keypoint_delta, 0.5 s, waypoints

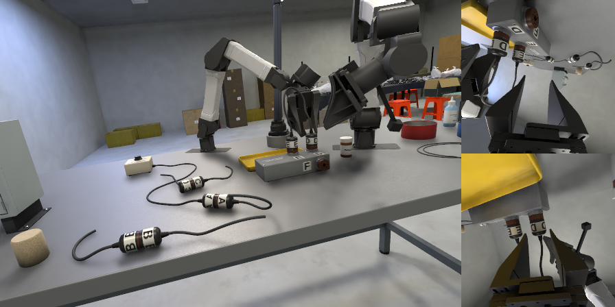R 212 154 718, -3 40 -92, 100 -1 -3, 43. L 223 110 585, -82 50 27, -31 0 -95, 47. Camera 250, -3 26 97, 99 12 0

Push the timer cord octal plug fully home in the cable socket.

R450476526486515508507507501 L500500500500500500500500500
